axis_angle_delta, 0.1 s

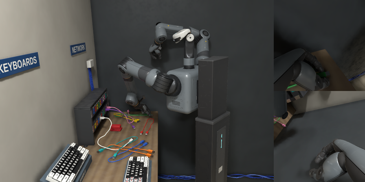R 432 -164 460, 9 -66 -74, 97 23 -9, 9, tips 25 28 124, 25 64 124, 6 44 75, -13 40 67. L 472 -82 12, -46 -29 -84, -60 80 5, 9, tips 26 -28 124, 25 -64 124, 6 -43 75, -13 -40 67. Base. Camera -759 1256 674, 69 -68 -25, -71 -70 -5

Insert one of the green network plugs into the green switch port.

right position: 0.0 0.0 0.0; gripper: 1.0; thumb: 0.0 0.0 0.0; index: 0.1 0.0 0.0; middle: 0.0 0.0 0.0; ring: 0.0 0.0 0.0
left position: 0.0 0.0 -0.1; rotation: 0.86 0.38 0.34 0.1; gripper: 0.0; thumb: -0.1 -0.8 0.0; index: -0.1 1.3 -0.3; middle: 0.0 0.0 0.0; ring: 0.0 0.0 0.0
base: 0.0 0.0 0.0
